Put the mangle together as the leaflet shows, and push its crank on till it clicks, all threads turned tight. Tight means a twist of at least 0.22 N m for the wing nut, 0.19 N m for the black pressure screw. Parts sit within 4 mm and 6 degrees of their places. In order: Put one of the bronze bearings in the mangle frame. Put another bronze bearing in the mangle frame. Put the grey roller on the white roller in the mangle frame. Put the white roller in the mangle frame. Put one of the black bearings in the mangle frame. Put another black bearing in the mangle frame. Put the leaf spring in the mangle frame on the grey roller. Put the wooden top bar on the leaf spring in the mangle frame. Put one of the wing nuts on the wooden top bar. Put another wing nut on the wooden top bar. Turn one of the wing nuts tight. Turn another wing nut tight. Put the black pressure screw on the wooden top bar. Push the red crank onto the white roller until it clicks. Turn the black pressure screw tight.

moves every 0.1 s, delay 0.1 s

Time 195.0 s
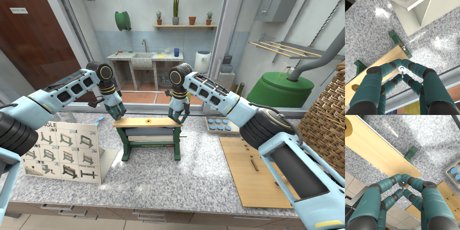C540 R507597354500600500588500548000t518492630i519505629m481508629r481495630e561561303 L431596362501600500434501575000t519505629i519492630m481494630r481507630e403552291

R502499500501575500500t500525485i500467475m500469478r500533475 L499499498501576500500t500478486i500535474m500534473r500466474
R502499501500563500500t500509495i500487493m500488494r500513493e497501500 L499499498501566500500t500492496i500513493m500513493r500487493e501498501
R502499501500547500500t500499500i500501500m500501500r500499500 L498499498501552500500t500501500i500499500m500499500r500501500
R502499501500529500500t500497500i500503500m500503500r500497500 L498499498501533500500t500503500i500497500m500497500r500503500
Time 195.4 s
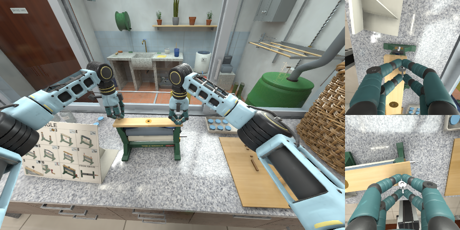C540 R506597354500600501596501472000t518491631i519505630m481509629r481494630e561562303 L431596362501600500508500600000t519506629i519492630m481494630r481508631e403552291

Rt500496500i500505500m500505500r500495500 L498499499t500505500i500495500m500495500r500504500
R502499500t500485500i500519501m500517501r500482500 Lt500517501i500484500m500481500r500515500
Rt501484499i500517501m500520501 Lt500517501i500482499m500484500r500517499
Rt501489500m500513501r500487500 Lt500512501i500488500m500487500r500512500
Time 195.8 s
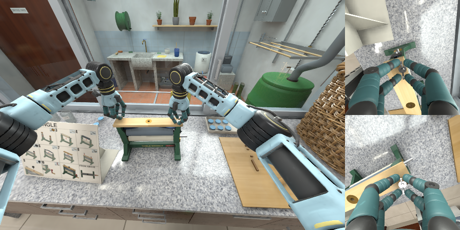C540 R507597354500600501589500455017t518481631i519515630m481518630r481485631e561562303 L431596361501600500529500596017t519516630i519482631m481484631r481517631e402552290

Rt500497500m500503500r500494500 Li500496500r500505500
Rm500498500
Lt500501500r500499500
R500500499500494500500t500501500 L501499498500494501500
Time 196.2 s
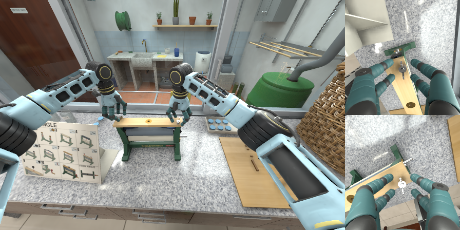C540 R507596354500600501589501455033t518475631i519524631m481526631r481476631e561562303 L431596361501600500529500596033t519524631i519475631m481476631r481525631e402552290

R500500498500483500500 L501499498499484501500i500501500
R501499498500466500500 L502499498499467500500
R501499498500448500500 L502499498500448500500
R502499498501434500500 L502499498500434500500
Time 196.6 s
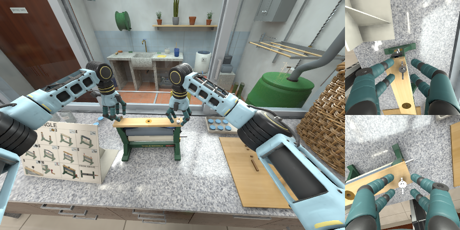C540 R507596354500600501597500476033t518475631i519524631m481525631r481476631e561562303 L431596361501600499507500600033t519525631i519475631m481475631r481525631e403552290

R501499498501427500500e501493500 L501499498500426501500e504499503
R501499499501424499500 L501499499499423500500
R501500499500423499500 L501499499499422500500
R502500499500422499500 L501500499500422500500e503499502
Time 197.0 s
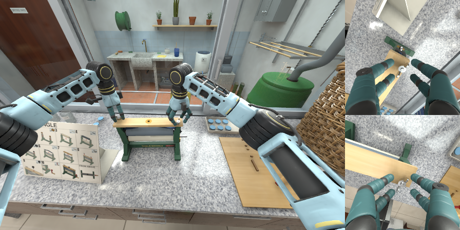C540 R507597354500600501578499562033t518475631i519524631m481525631r481476631e562560303 L431596361501600500425501566033t519525631i519476631m481475631r481525631e403553291

R502499499500422500500 L501500498500422501500
R501499498500422500500e501494500 L501499498500423501500
R501499498500422500500 L501499498499423500500
R501500498500422499500 L501499498499422500500
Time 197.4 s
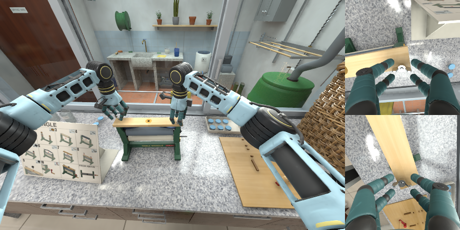C540 R507596354500600501502499600033t518475631i519524631m481525631r481476631e563559303 L431596361500600500401500485033t519525631i519476631m481475631r481525631e402552290

R501500498500422499500 L501499498500422500500
R501500499500422499500t500505500i500496500m500496500r500504500 L501499499500422500500t500496500i500504500m500504500r500495500e502499501
R501499499500423499500 L501499499500423500500
R501499499500430500500t500505500i500496500r500504500 L501499499500430500500t500496500i500504500
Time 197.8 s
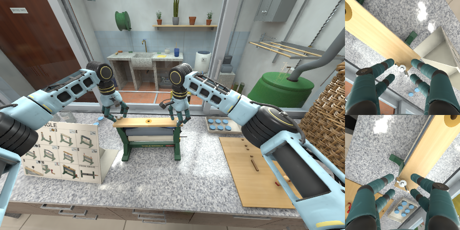C540 R507597354500600501425500566027t518479631i519522631m481523631r481478631e563558303 L431596361500600500448500414028t519522631i519478631m481478631r481522631e403553290

R501499498500444500500t500505500i500496500m500496500r500504500 L501499498500444500500t500496500i500504500m500504500r500495500
R501499498500462500500t500505500i500496500m500496500r500504500 L501499498500461500500t500496500i500504500m500504500r500495500
R501499498500479500500t500505500i500496500r500504500 Lt500496500i500504500m500504500
Rt500505500i500496500m500496500r500504500 L501499498500491500500t500496500i500504500m500504500r500495500
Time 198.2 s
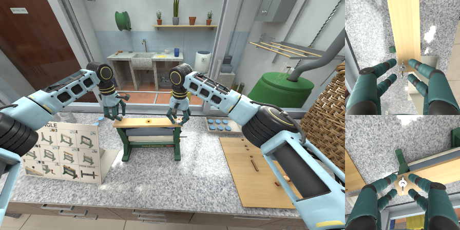C540 R507597354500600501402500522019t518484631i519518631m481519631r481481631e563558303 L431597361501600500496500400021t519518631i519481631m481481631r481517631e403553291

Rt500505500i500496500m500496500r500504500 Lt500496500i500504500m500504500r500495500
R501500499500504500500t500505500i500496500r500504500 L501499498500504500500t500496500i500504500m500504500
R502500499500514500500t500505500i500496500m500496500r500504500 L501499499500514500500t500496500i500504500m500504500r500495500
R502500499500530500500t500505500i500496500m500496500r500504500e499499500 L501500499500530500500t500496500i500504500m500504500r500495500
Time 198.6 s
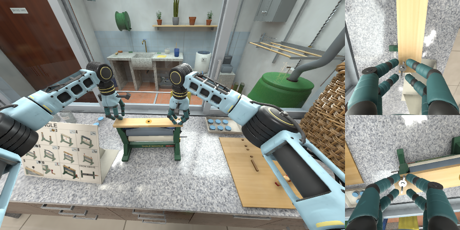C540 R507597354500600500402500520008t518489631i519514631m481515631r481486631e563558303 L431596361501600500498500400012t519513631i519486631m481486631r481513631e403553291

R501499498500549500500t500505500i500496500r500504500 L501500499501549500500t500496500i500504500m500504500e502498501
R501499498500564501500t500504500i500499500m500496500r500499500 L501500498501564500500t500496500i500499500m500501500r500495500
R500500498500573501500t500500499i500502500m500496500 L501499498501573500500t500496500m500498500r500500499
R500500499500576501500t500500499 L500500499500576500500t500496500r500500499
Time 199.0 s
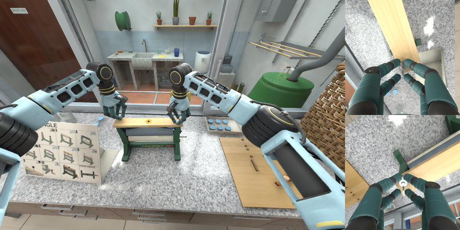C540 R507597354500600501426500567002t518493632i519511631m481512631r481488631e562558303 L431597361501600500447500415005t519509631i519488631m481489631r481510632e402553291

R501500499500578501500t500502499i500501500m500501500r500499500 L501500499500578500500t500496500
R501500499500578501500t500516492i500481491m500483491r500519491e499502500 L501500499500578500500t500494497i500514495m500513495r500485494e503499501
R501500499500578501500t500527484i500464477m500467477r500536477 L501499498501578500500t500484490i500530484m500529484r500468482
R501499499500578500500t500533476i500457464m500459464r500543464 L501499498501578500500t500476481i500542468m500541469r500457466
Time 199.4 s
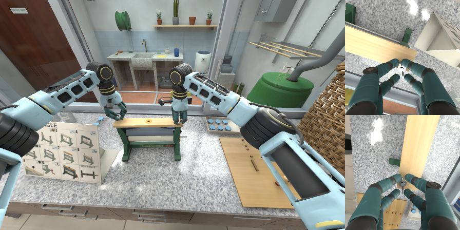C540 R507597354500600500503500600000t518494631i519509629m481507629r481491629e562559303 L431597361501600500401501486000t519504630i519489630m481491629r481508630e402553291

R501499499500578500500m500462467r500539467 L501498498501578500500t500473479i500542465m500539467r500459464
R502498499500578500500i500461466 L501498498500578500500t500474480e504498503
R502498499501578501500 L501498498500578500500
R502498500501578501500e498502500 L501498498500578500500
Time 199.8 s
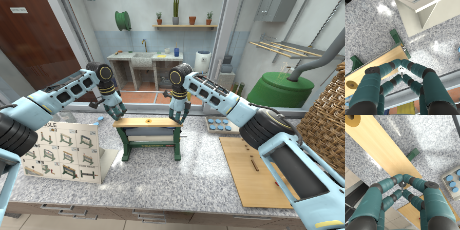C540 R507597354500600500579500562000t518494630i519507629m481506629r481493629e562561303 L431597361501600500426501567000t519503628i519491630m481493629r481506630e403552290

R502498500501578500500 L501498497501578500500
R502498500500572500500t500517490i500477486m500478486r500522486 L500498497501571500500t500486491i500524486m500522486r500476485
R502498500500560500500t501500500i500499500m500499500r500499500 L500498497501560500500t500499500i500499500m500499500r500499500
R502498500500543500500t500498500i500502500m500502500r500498500 L500498497500542500500t500502500i500498500m500498500r500502500
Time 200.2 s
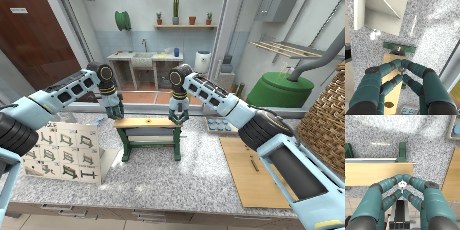C540 R507597354500600501597500475000t518494630i519508629m481506629r481492629e561562303 L431597361501600500508500600000t519505629i519490630m481493629r481507630e403553290

Rt500496500i500504500m500504500r500496500 L500498497500524500500t500503500i500495500m500496500r500503500
R502499499500511500500t500488499i500511500m500511500r500489500 Lt500512500i500489500m500488501r500510499
Rt500482499i500517501m500519501r500483501 L500499498t500520501i500483500m500485502r500516499
Rt500485500i500513501m500516501r500488501 Lt500516502i500489501r500517500
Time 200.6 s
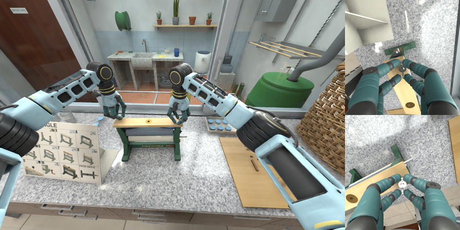C540 R507597354500600501589500455018t518482630i519517630m481516630r481483630e561563303 L431597361501600499529500596019t519515630i519481630m481484630r481516630e403553290

Rt500493500m500509501r500493501 Li500495500r500509500
Rt500499501r500498501 Li500500501
R501500499 Lm500498500r500499500
R501500499500498500500 L501499499500499501500
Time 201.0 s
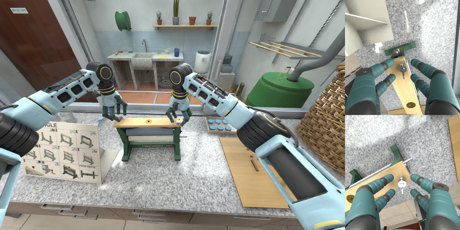C540 R507597354500600501589500455033t518475631i519524631m481525631r481476631e561563303 L431597361501600499529500596033t519524631i519475631m481477631r481526631e403553291

R501500499501488500500 L501499499500489501500
R501499499501476500500 L501499498500476500500e502498501
R501499499501457500500e502494500 L501499498500457500500
R501499498500440500500 L501499498500440500500
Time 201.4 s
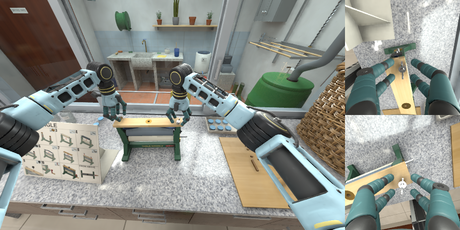C540 R507597354500600501597501476033t518475631i519524631m481525631r481476631e561562303 L431596361501600500507500600033t519524631i519476631m481476631r481525631e403553290

R501499498500429499500 L501499499500429500500
R501499498500424499500 L501499499500424500500e502499501
R501499499500423499500 L501500499499423501500
R502500499500422500500 L500499498499422501500
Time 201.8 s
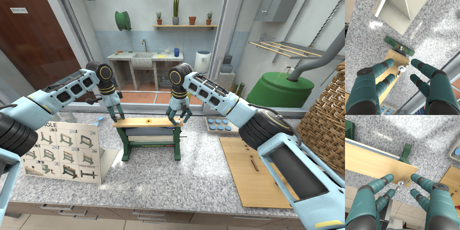C540 R507597354500600501584499554033t518475631i519524631m481525631r481476631e562560303 L431596362501600500432500574033t519524631i519476631m481476631r481525631e403553290

R502500499500422500500 L501499498499422500500
R502499498500422500500e502494500 L501499498500422500500e501499500
R501499498500422499500 L501499498500422500500
R501499498500422499500 L501499498500422500500
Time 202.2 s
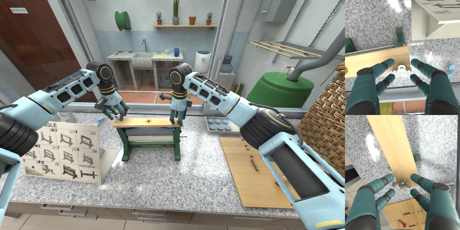C540 R507597354500600501512499599033t518475631i519524631m481525631r481476631e562559303 L431596361500600500400500495033t519524631i519476631m481476631r481525631e402552290

R501499499500422500500 L501499498499422500500
R501499499500423500500t500505500i500496500m500496500r500505500 L501500498499422500500t500495500i500506499m500504500r500496500e504499503
R501500499500424500500e500495500 L501500499499423500500
R502500498501429499500t500505500 L501499499500425500500t500495500m500504500
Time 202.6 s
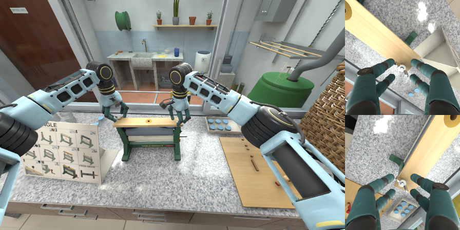C540 R507596354500600501432499573027t518479631i519522631m481523631r481479631e563558303 L431596361501600500440500420026t519521631i519479631m481478631r481522631e403552290

R501499498501444499500t500505500i500496501m500496501r500505500 L501499498500437500500t500495500i500505500m500504500r500496500
R501499498500463500500t500505500i500496501m500496501r500505500 L501499498500451500500t500495500i500504500m500504500r500496500
R501499498500480500500t500505500m500496500 L501499498500470500500t500495500i500504500m500504500
Rt500505500i500495500m500495500r500505500 Lt500495500i500504500m500504500r500496500
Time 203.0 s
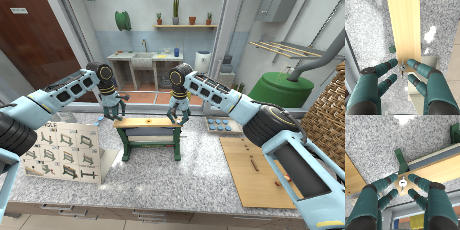C540 R507597354500600501405499530018t518484631i519518631m481519631r481484631e563557303 L431597361501600500496500400016t519515631i519484631m481482631r481518631e402552291

R501500499t500505500i500494500m500494500r500505500 Lt500495500i500504500m500504500r500496500
R501500499500503500500t500505500i500494500r500505500 L501499498500501500500t500495500i500504500m500504500
R501500498500516500500t500505500i500494500m500495500r500505500 L501499498500509500500t500495500i500504500m500504500r500496500
R501500498500532500500t500505500i500494500m500494500r500505500 L501499498500521500500t500501500i500504501m500504501r500496501
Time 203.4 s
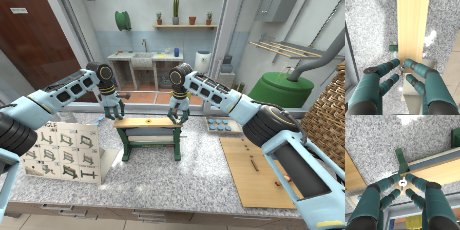C540 R507597354500600501407499536005t518491631i519511631m481512631r481490631e563558303 L431597361501600500496500400006t519510632i519489631m481487631r481514631e402552291

R501500498500551501500t500506500i500494500m500494500r500505500 L501499499500540500500i500504500m500504500
R501500499500565501500i500494500m500494500r500505500 L501500499501557500500i500504500m500504500r500496500
R501499499500573501500t500502499i500498499m500498499r500501500e498501500 L501500499501569500500t500501500i500501500m500505500r500495500
R501500499500576501500t500514492i500479488m500480489r500519489 L501500498501575500500m500505500r500494500e502499501
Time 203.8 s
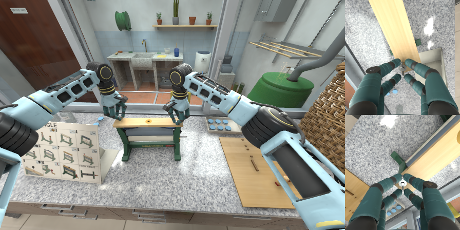C540 R507597354500600501444499583000t518492632i519508632m481509632r481492632e563559303 L431597361501600500447500415007t519513631i519490632m481491631r481511631e402553291

R501500499500577501500t500526483i500464473m500465474r500535474 L500499498500577500500m500505500r500499500
R501500499500578501500t500533475i500457460m500457461r500542461 L501499499500578500500t500495498i500509497m500506497r500494497
R501499500500578501500i500458461m500458462 L501500499500578500500t500485493i500524487m500521488r500478488
R501499500500579501500m500459463e497502500 L501500499501579500500t500475485i500539472m500535473r500464473e502499501
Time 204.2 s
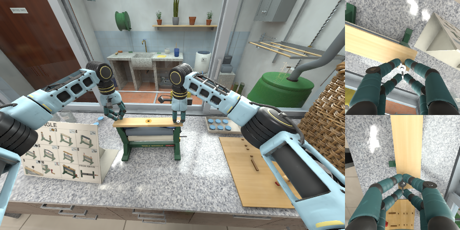C540 R507597354500600501526499596000t518494631i519506631m481507630r481494630e562559303 L431596362501600499401501485000t519508629i519492631m481493631r481508631e403553291

R501498500500579501500t500531477 L500499498501578500500t500472480i500543460m500542461r500457461
R501498500500579501500 L499499498501578500500t500474481i500542461
R502498500500578501500 L499499498501578500500t500475482r500459462
R502499501501578501500t500525484i500466474m500466475r500534474 L499498498501578500500t500475483i500542462e502499502
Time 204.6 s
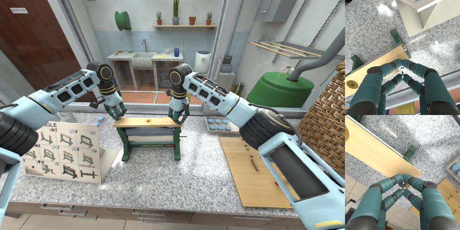C540 R506597354499600500591500541000t518494631i519506631m481507630r481494630e562561303 L431597362501600500426501567000t519506628i519493630m481494630r481507630e403553291

R502499501501574500500t500509495i500487493m500487493r500513493e497502500 L499498498501578500500
R502499501500568500500t500499500i500501500m500501500r500499500 L499498498501576500500t500481488i500535474m500534473r500466474
R502499501500550500500t500497500i500503500m500503500r500497500 L499498499501566500500t500493496i500513493m500513493r500487493
R502499500500531500500t500496500i500505500m500505500r500495500 L499498499501553500500t500501500i500499500m500499500r500501500
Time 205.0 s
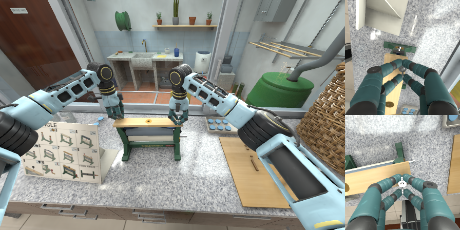C540 R507597354500600500594500467001t518491631i519508631m481509631r481492631e561562303 L431597361501600499501501600000t519506628i519493630m481494630r481507630e403553291

R502499499501515500500t500484499i500518500m500517500r500483500 L499498499501533500500t500503500i500497500m500497500r500503500
Rt501482499i500516500m500519500 L499499499501517500500t500505500i500495500m500495500r500505500
Rt501486499m500512500r500488500 Lt500517502i500484500m500482500r500516500
R500499498500500500500t500496500 Lt500514502i500482499m500483500r500517499
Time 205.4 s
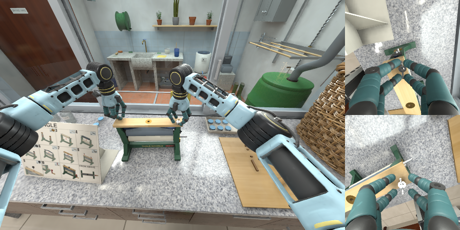C540 R507597354500600501589501455033t519474630i519523631m481525631r481477631e561563303 L431597361501600500529500596010t519513629i519486631m481488631r481514631e402553290

Ri500502500 Lt500511502i500487500m500487500r500512500
Rt500503500m500499500 Li500495500m500495500r500504500
Rt500502500 Lt500502501i500501500
hold
R501500499500494500500 L501499498500494501500
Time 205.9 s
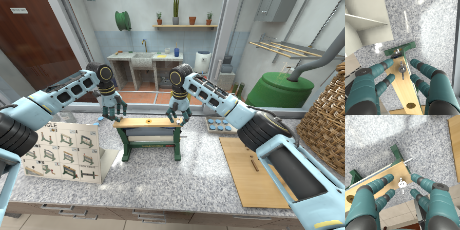C540 R507597354500600501589501455033t519475631i519524631m481525631r481476631e561563303 L431597361501600500530500596033t519524631i519475631m481476631r481525631e402553290

R501500499500484500500 L501499498500484501500
R501500499500467500500 L501499498500467500500
R501499499500448500500 L501499498500448500500
R501499498500434500500 L501499498499434500500e504498503
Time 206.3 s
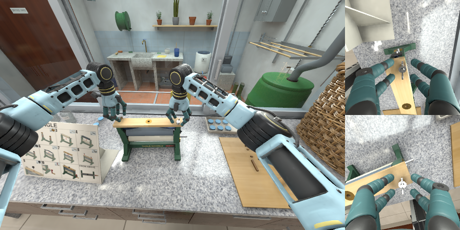C540 R507597354500600501599500484033t519476631i519525631m481524631r481476631e561562303 L431597361501600500499500600033t519524631i519475631m481476631r481524631e402553290

R501499498501427499500e502493500 L501499499499427500500
R501499498501424499500 L501499499499424500500
R502499499501423500500 L501499499500423500500
R502500498500423500500 L501499498499423501500
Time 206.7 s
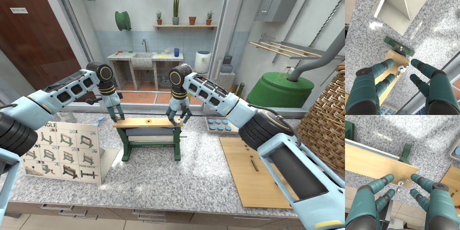C540 R507597354500600501585499553033t519476631i519525631m481524631r481476631e562560303 L431597361501600500433501575033t519524631i519475631m481476631r481524631e402553290

R502500499500423500500 L501499498499422501500e503500501
R501499499500423499500 L501499498499422500500
R501499499500422499500 L501499499500422500500
R501499498500422499500e498493501 L501499498500423500500
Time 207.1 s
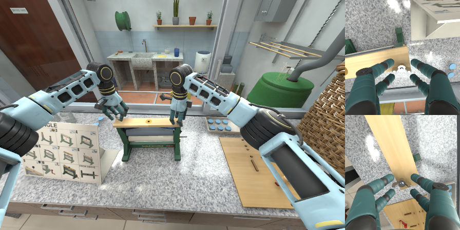C540 R507597354500600501514499599033t519476631i519525631m481524631r481476631e562560303 L431597361501600499400501497033t519524631i519475631m481476631r481524631e402553290

R501499498500422499500 L501499498500423500500e503499503
R501499499500423499500t500504500i500496500m500496500r500504500 L501499498500423500500t500495500i500504500m500505500r500496500
R501499499500423500500 L501499499500423500500
R501499499500431500500i500495500m500496500r500504500 L501499498499431500500t500495500i500504500m500505500r500496500
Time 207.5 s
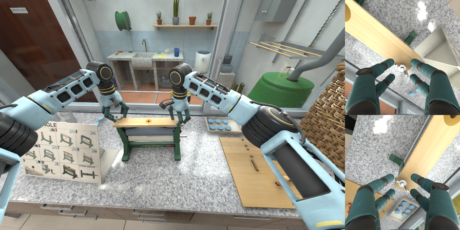C540 R507596354500600501433499574030t519477631i519523631m481523631r481477631e563558303 L431596361501600500438500422029t519522631i519477631m481477631r481523631e402552290

R501500498500444500500t500504500i500496500m500496500r500504500 L501500498499445500500t500495500i500504500m500505500r500496500e503499502
R501500498500462500500t500504500i500496500m500496500r500504500 L501500498500463500500t500495500i500504500m500505500r500496500
R501500498500479500500i500496500m500496500r500504500 L501499499500479500500t500495500i500504500m500505500r500496500
Rt500504500i500496500m500496500r500504500 Lt500495500i500504500m500505500r500496500
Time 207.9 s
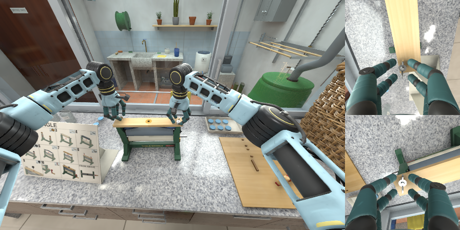C540 R507597354499600501403499523020t519482631i519518631m481519631r481482631e563558303 L431597361501600500492500400018t519516631i519481631m481483631r481518631e402553290

Rt500504500i500496500m500496500r500504500 Lt500495500i500504500m500505500r500496500
R501499498500504500500i500496500m500496500r500504500 L501499498500505500500t500495500i500504500m500505500r500496500
R501499498500513500500t500504500i500501500m500496500r500504500 L501499498500514500500t500499500i500504500m500505500r500496500
R501500499500529500500t500504500m500496500r500504500 L501500498501530500500i500504500m500505500r500496500
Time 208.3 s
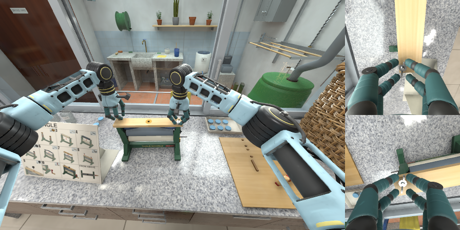C540 R507597354500600501402499521012t519486631i519514631m481514631r481486631e563558303 L431597361501600500495500400009t519511632i519486631m481488631r481514631e403553291

R501500499500548500500i500502500m500496500r500504500 L501500499501549500500i500504501m500500499r500496501
R501500499500564500500t500504500m500501500r500501500e498500500 L501500499501564500500t500499500i500499500m500501500r500501500
R501499498500573501500t500500501m500501500 L501499498501573500500t500486494i500517491m500518490r500482491e502498501
R502499498500576501500t500512494i500481492m500482491r500517491 L501499498500576500500t500475485i500534476m500535476r500465476
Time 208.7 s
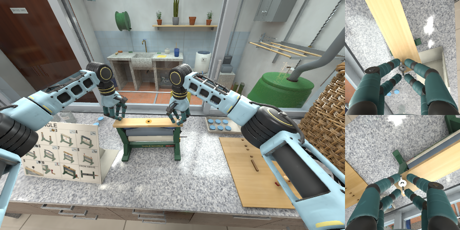C540 R507597354500600500427500568011t519489631i519516631m481512631r481489631e562558303 L431597361501600500444501417007t519511631i519488631m481491631r481512631e402553290

R501499499500577501500t500523486i500464479m500465477r500534478 L501499499500577500500t500470478i500543463m500542463r500457463
R501500499500578501500t500531477i500457465m500457463r500541464 L500498498500578500500t500474481i500541465
R501499499500578501500t500527480i500466471m500461466r500539466 L500498498501578500500t500475482m500539464r500460465
R501499499500578501500t500527481i500467472m500462467 L500498498501578500500e502498501
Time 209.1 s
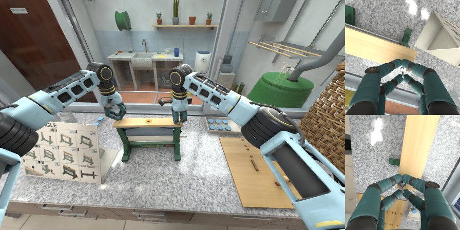C540 R507597354500600500504500600000t519493629i519506627m481506629r481494629e562560303 L431597361501600500401501489000t519504628i519491629m481495629r481508629e402553291

R501498500501578500500 L500498498501577500500
R501498500501578500500e497501500 L500498498501577500500
R501498500501578501500 L499498498500577500500
R501498501501578501500 L499498498500578500500
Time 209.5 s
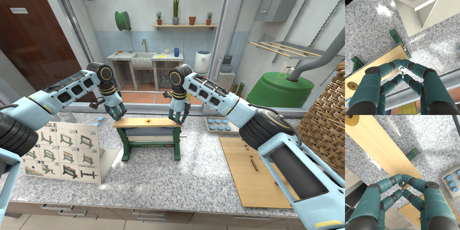C540 R507597354500600500579500561000t518493629i519506627m481506629r481494629e562561303 L431597362501600500427501569000t519504628i519491629m481495629r481508629e403553291

R501498501501578501500 L499498498501578500500e502498502
R502499501500571500500t500514492i500481488m500478487r500523486 L499498498501571500500t500487493i500524486m500523485r500476486
R502498501501560500500t501500500i500499500m500499500r500499500 L499498498501558500500t500499500i500499500m500499500r500499500
R502498501501543500500t500498500i500502500m500502500r500498500 L498498498501540500500t500502500i500498500m500498500r500502500
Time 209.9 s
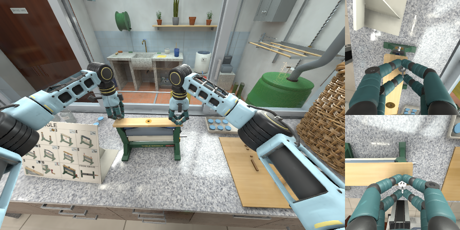C540 R506597354500600500598500483000t518492629i519506627m481507629r481493629e561563303 L431597362501600500503500600000t519505628i519491629m481495629r481509630e403553291

R502499501t500497500i500504500m500504500r500496500 L498498499500522500500t500504500i500496500m500496500r500504500
Rt500490500i500512501m500512500r500489500 L499499499t500512500i500490500m500487500r500510499
R501500499500503500500t500485500i500516502m500516500r500485501 L500499499500503500500t500517501i500484500m500483501r500515499
Rt500487501i500513503m500515501r500487502 Lt500514502i500486501r500512500
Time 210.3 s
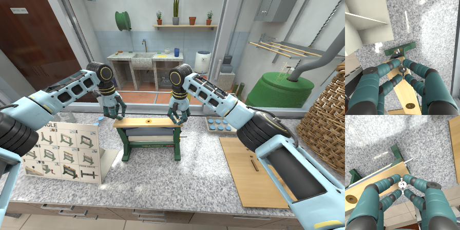C540 R507597354500600501589501455011t519485630i519513628m481514630r481487629e561563303 L431597361501600499529500596012t519512629i519484630m481488630r481515630e403553291

Rt500493501i500508502m500508501 Li500493501m500491501r500507501
Ri500504501r500496501 Lt500503501i500499501m500496501r500502501
Rm500500501
R501499498500498500500 L501499498500498500500t500501500
